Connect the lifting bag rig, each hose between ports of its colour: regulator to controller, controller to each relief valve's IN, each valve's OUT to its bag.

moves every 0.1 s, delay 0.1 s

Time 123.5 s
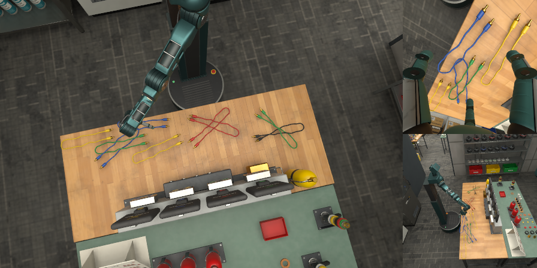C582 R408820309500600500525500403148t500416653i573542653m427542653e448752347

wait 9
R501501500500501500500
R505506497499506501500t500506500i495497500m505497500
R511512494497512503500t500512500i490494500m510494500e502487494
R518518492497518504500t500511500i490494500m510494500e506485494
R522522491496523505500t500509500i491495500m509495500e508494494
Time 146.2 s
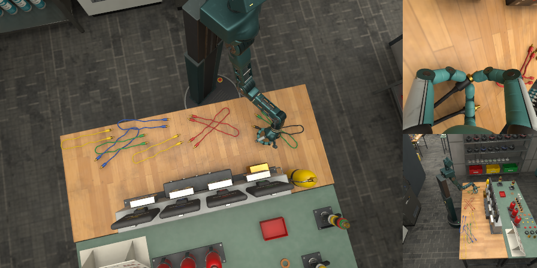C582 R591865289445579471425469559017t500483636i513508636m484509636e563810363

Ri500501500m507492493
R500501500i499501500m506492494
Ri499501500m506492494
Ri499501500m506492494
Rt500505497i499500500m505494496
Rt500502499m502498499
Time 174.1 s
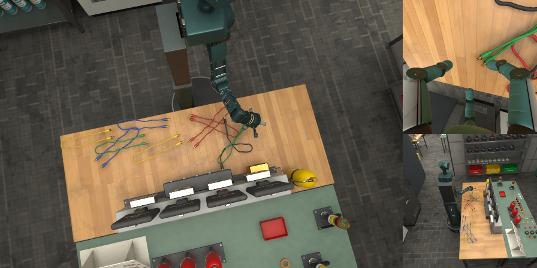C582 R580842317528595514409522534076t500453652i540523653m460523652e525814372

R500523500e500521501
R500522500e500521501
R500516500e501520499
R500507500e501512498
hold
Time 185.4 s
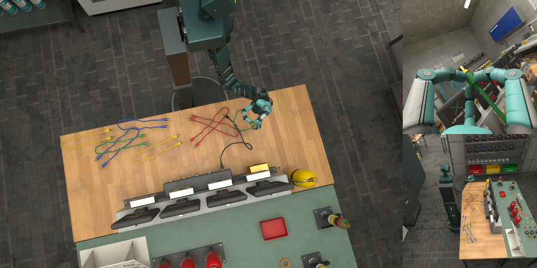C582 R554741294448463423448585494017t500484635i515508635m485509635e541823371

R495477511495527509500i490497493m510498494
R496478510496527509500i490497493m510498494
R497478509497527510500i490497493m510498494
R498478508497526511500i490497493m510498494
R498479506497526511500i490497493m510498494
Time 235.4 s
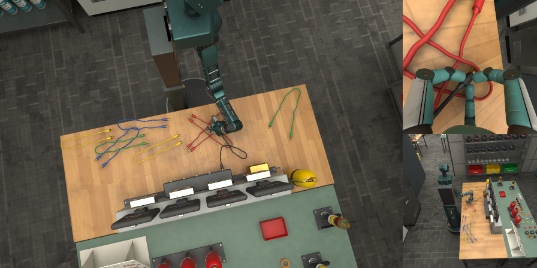C582 R521868321471580552556469577017t500482636i511506633m483510636e518814364

R504497492t500506497i497498499m508495495
R504496492
R503495495t500507496m509495495
R502493497
R501492499
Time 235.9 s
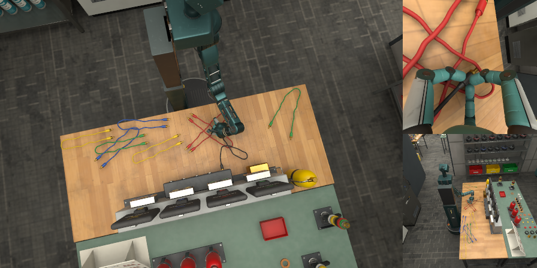C582 R523866318471580553556470577013t500482637i507504632m483510636e520812360

R500490500
R500488500
R500486500
R500491500
R500497500
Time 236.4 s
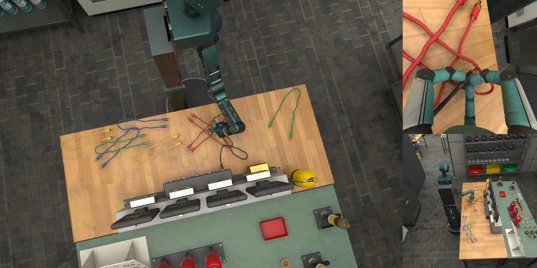C582 R523860318471580552556470577013t500482637i507504632m483510636e520812360

hold
hold
R501498498495500498500
R502495496489500495500i499499500m510494494
R503493494484500492500
R504493492481500491500
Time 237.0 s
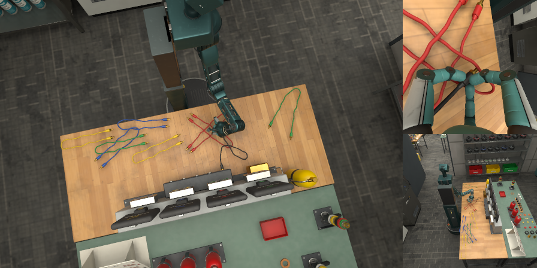C582 R524859316474585546555474580013t500483637i507504632m483510637e519813363

R503493493483500492500
R502495496488500494500
R501497498494500496500
R501499499498500499500
hold
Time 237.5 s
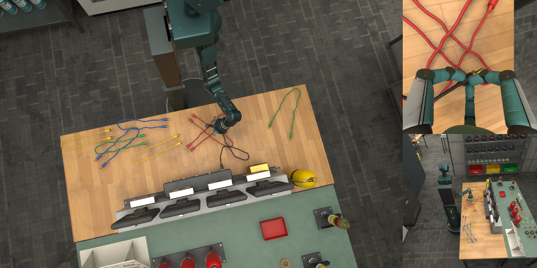C582 R526856313486596522552488584012t500482637i506503631m484509637e515817371

R500501500
R500500499500499500500
R503498497500496503500
R508496493501492506500
R514493488502486511500
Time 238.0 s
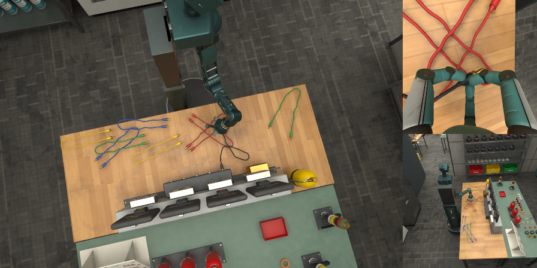C582 R526856312483596522550489586012t500482637i506503631m484509637e515817371

R519489485502481516500
R522487485501478518500
R522488487501479518500
R521489488500480519500
R520490490499480520500
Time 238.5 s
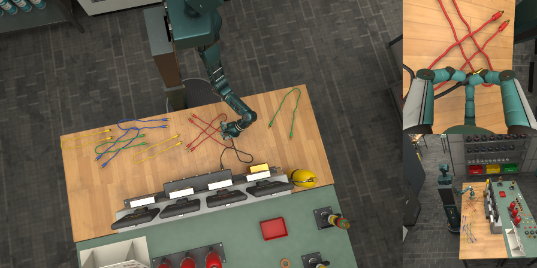C582 R535850305450586513521497598012t500482637i506503631m484509637e526812365

R518491491499480520500
R517492492498481520500
R516494492496481519500
R515495492495481519500
R514496491494480519500
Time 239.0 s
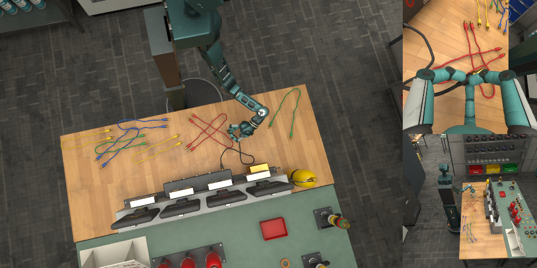C582 R544845299422561487484501599012t500482637i506503631m484509637e536809366

R514497490493479518500
R514498489492479517500
R514498488492479516500
R514500488492478514500
R514501488492476513500
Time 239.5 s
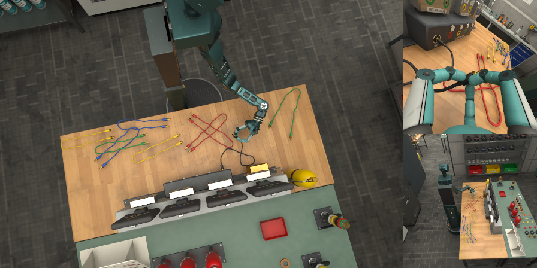C582 R552842292419528449447502585012t500482637i506503631m484509637e536811372

R514501488492475512500
R514501488493475511500
R514501488494474510500
R514501489495473509500
R514500491496473508500
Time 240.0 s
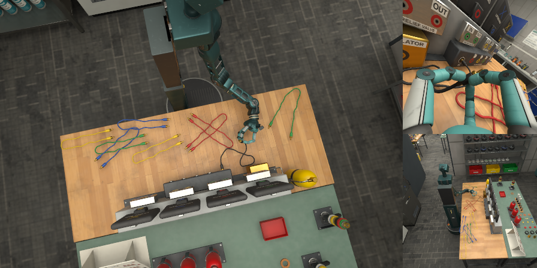C582 R561841285448503415415497552012t500482637i506503631m484509637e525816378

R514500492499473507500
R514501492502474508500
R514503491504475509500
R516507489508477510500
R517514486512480512500
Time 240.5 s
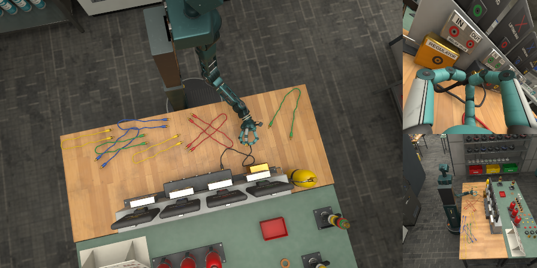C582 R570842280494498400402483507012t500482637i506503631m484509637e513819384

R520519481515483513500m510494492
R520526477518486515500
R518528475520488516500
R515527476521491516500
R510521482518494514500
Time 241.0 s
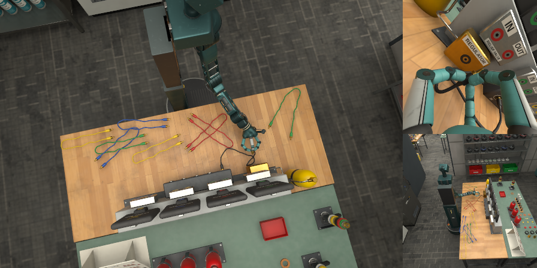C582 R580854269520528406412463470012t500482637i506503631m484509636e518816372

R505514489513497511500
R501507495508499506500
hold
hold
R503505496502492496500
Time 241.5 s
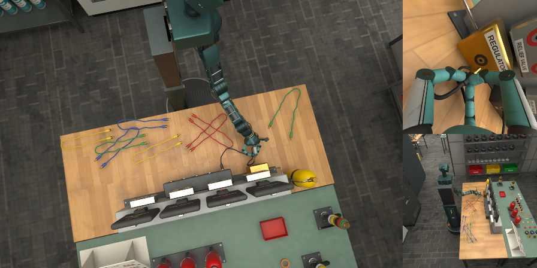C582 R582861264518550415421456457012t500482637i506504631m484509636e524811360

R504510492504487493500
R503507489503491494500
R502502490
R502499492
R502499495t500508495i498499499m510494494
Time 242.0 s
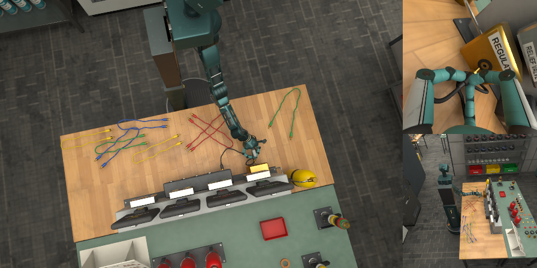C582 R584864260532552421424464446012t500482637i506504632m484509636e524807353

R501500495
R501500495
R501496495499499500500
R501493496498499499500
R500492497495500499500
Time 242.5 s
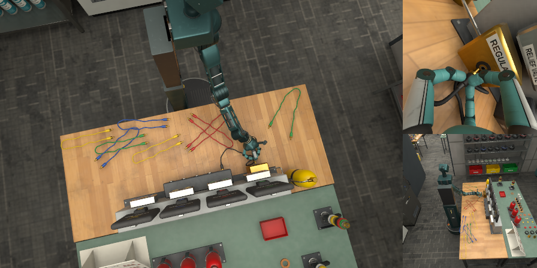C582 R585863258533552421424464445011t500483637i505503630m484509636e525806350

R501492498493500499500
R501495498492500498500
R500499499492500498500
R500500499
R500500499498500500500
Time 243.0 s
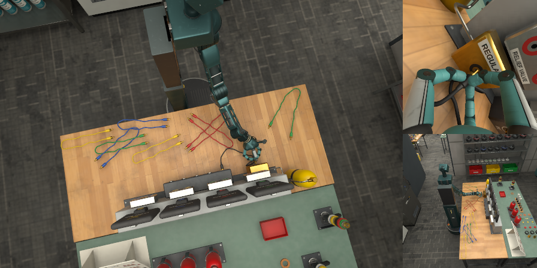C582 R585860257534541415423460450011t500483637i505503630m484509637e524808353

hold
hold
hold
hold
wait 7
R501497500t500509495i498499500m513493492
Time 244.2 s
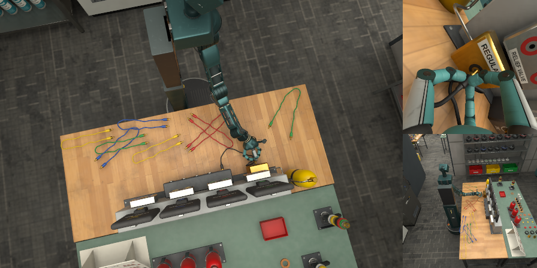C582 R585860257534540415423459451011t500483636i505503630m484509637e524808353

R501495500t500512493i495497497m516491489
R500496499
R501498497i496498498
R501499494t500509494i500500501m514492491
R502499493t500508496i503501504m512493493
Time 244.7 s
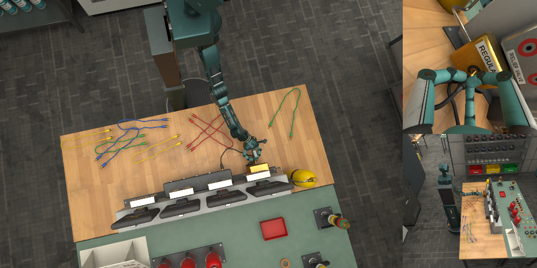C582 R585859257534540415423459450008t500484637i502501628m483510638e524808353

R502498492t500506497i504503505m510494494
R501498493t500505497i505503505m509495495
R500499495t500504497m508495496
Ri503502502m507496496
Rt500504498m506496497
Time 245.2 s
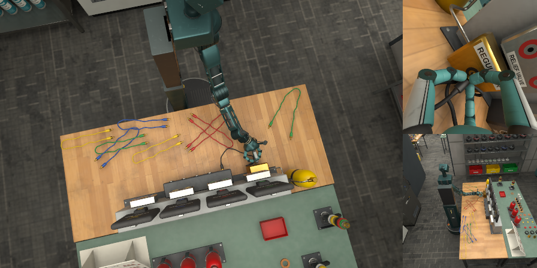C582 R586859255534540415423459450012t500484637i507504634m483510638e525806351

Ri502501501
Rt500503498m505497497
Ri501501501
R500499499t500504498m506497497
R500499502t500505497i499499499m507496496
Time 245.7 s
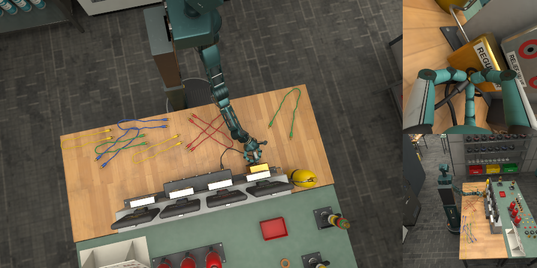C582 R586859255534540415423459450014t500484638i509505635m483510638e525806351

R500500505t500506497i497499499m508495496
R499501508
R499501509
R499500507t500504497i501500500m507496496
R499501505
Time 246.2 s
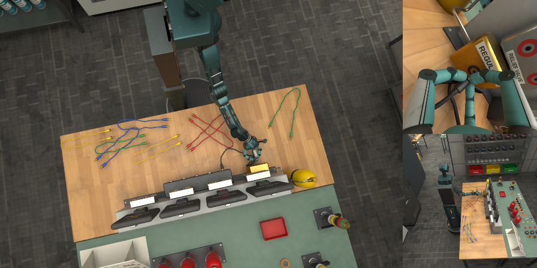C582 R585858258534540415423459451012t500484638i507504634m483510638e524808354

R500501503t500503498i502501501m506496497
hold
Rm506497497
R500500500i501501501
R500500499501499500500m505497497
R501501495506498500500
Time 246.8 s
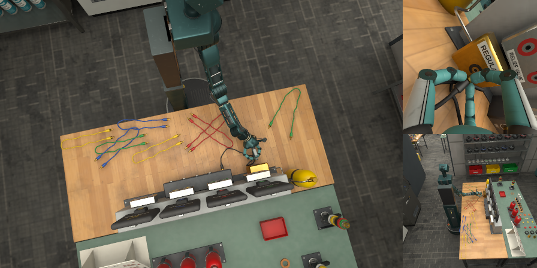C582 R585859259534540415423459451014t500484638i509505635m483510639e523809356

R501500490510497500500
R501500492508498500500
R500500497503499500500t500503498
hold
hold
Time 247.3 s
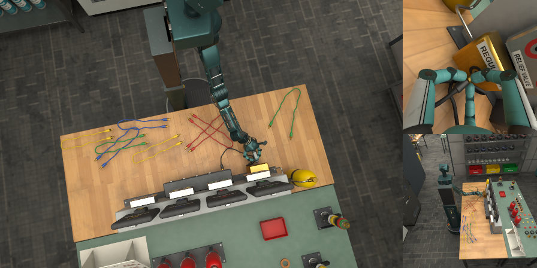C582 R586859256537548421425465444014t500484638i509505636m483510638e524805350

R500501499500498499500
R500502498
R500502497500499499500
R500501497500499500500
R501500496
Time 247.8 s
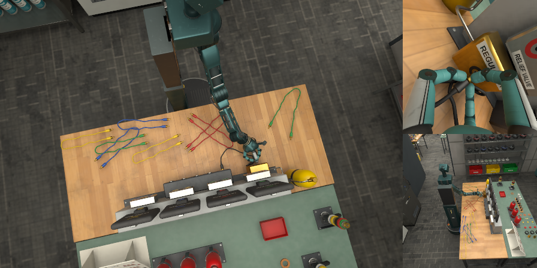C582 R585860256539548421426466443014t500484638i509505636m483510638e524805348

R501499495
R501498496
R501497498499500500500
R501497498496500499500
R500496498494500499500
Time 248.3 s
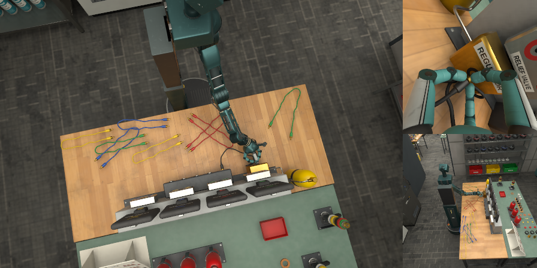C582 R586859254539548421426465442014t500484638i509505636m483510638e525803346

R500497498494500499500
R501498498494500498500
hold
R500498498498499500500
hold
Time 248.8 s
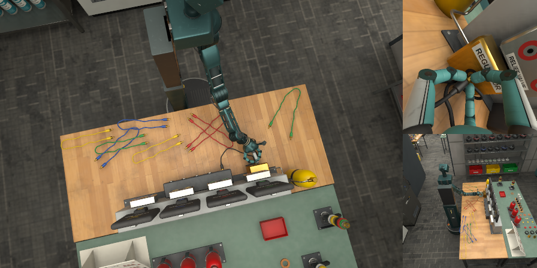C582 R586858254540540417425462446015t500484638i509505636m483510638e524804348

R500498498499500500500
hold
hold
R500497499
R499496500
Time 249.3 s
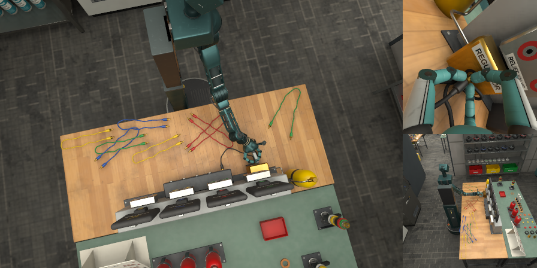C582 R586858254540539417425462446015t500484638i509505636m483510638e524804348

R499496499500499500500
R500497497
hold
R501499497
R501499496
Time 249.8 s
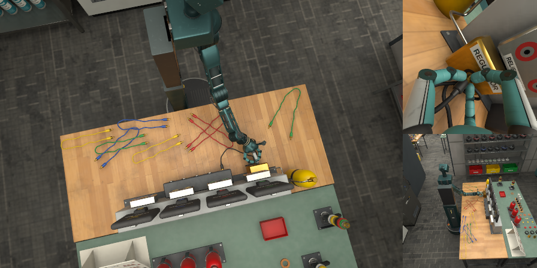C582 R586857254540540418426462445015t500484638i509505636m483510639e524805348

Rm506496497
R500498497
hold
Rt500504498
Ri499500499
